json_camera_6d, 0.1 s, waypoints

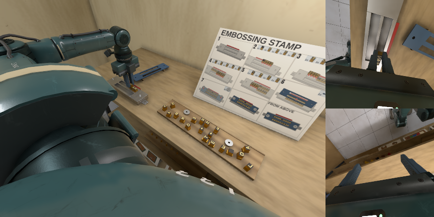R 438 296 -29, 0 68 73, -65 -55 52, 110. L -157 -120 645, 1 69 73, 64 -56 52, 13. Base. Head 49 47. Camera 439, 0 -68 -73
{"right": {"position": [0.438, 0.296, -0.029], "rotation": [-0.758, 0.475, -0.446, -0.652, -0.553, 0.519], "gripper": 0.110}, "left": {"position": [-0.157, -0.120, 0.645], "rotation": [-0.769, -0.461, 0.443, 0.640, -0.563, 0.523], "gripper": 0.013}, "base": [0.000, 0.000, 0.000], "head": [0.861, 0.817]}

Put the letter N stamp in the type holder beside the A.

{"right": {"position": [0.438, 0.297, -0.029], "rotation": [-0.758, 0.475, -0.446, -0.652, -0.553, 0.519], "gripper": 0.110}, "left": {"position": [-0.157, -0.115, 0.650], "rotation": [-0.763, -0.471, 0.444, 0.647, -0.556, 0.522], "gripper": 0.000}, "base": [0.000, 0.000, 0.000], "head": [0.854, 0.818]}
